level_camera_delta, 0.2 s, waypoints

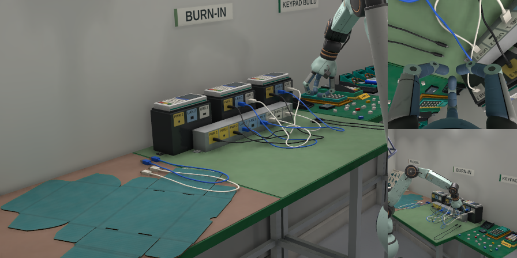R 425 433 1899, -26 95 19, -76 -32 57, 17, tips 0 -16 133, 14 8 133, -14 8 133. Base. Camera 1338, -2 27 96, 100 6 0

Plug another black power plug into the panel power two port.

R516534490501494501501t500501500i500500500m500501501 B500501500
